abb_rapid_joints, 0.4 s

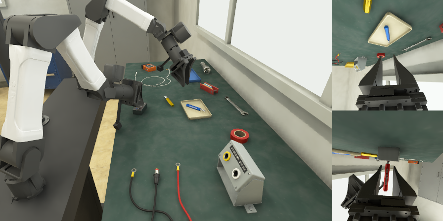R joints 59 27 130 -42 96 3, 326 113 46, 55 72 -43, -79 61 0, 28. L joints 14 26 93 23 69 -26, 529 137 115, 46 -49 -74, 74 68 1, 28. Camera 358 -657 467, 9 85 -52, 99 -12 -2
T_ROB_R: MoveAbsJ [59.1,27.3,130.2,-41.8,96.0,2.6], vmax, fine, tool0;
T_ROB_R: g_MoveTo 28.4;
T_ROB_L: MoveAbsJ [14.0,26.1,93.4,22.8,68.5,-26.1], vmax, fine, tool0;
T_ROB_L: g_MoveTo 27.8;

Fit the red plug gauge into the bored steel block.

T_ROB_R: MoveAbsJ [59.1,26.2,130.8,-41.7,96.0,2.6], vmax, fine, tool0;
T_ROB_R: g_MoveTo 37.6;
T_ROB_L: g_MoveTo 27.5;
